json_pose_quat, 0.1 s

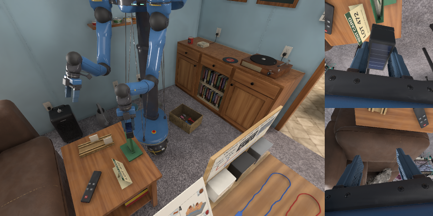R 589 -99 421, 42 -8 -91, 18 98 0, 68. L 559 263 307, 20 16 -97, -64 77 0, 39. Base. Camera 1008 686 959, -69 -33 -65, -44 90 0
{"right": {"position": [0.589, -0.099, 0.421], "rotation": [0.215, 0.086, 0.973, -0.020], "gripper": 0.068}, "left": {"position": [0.559, 0.263, 0.307], "rotation": [0.124, -0.337, 0.932, 0.044], "gripper": 0.039}, "base": [0.000, 0.000, 0.000]}

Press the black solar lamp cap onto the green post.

{"left": {"position": [0.546, 0.242, 0.307], "rotation": [0.119, -0.410, 0.903, 0.051], "gripper": 0.026}}
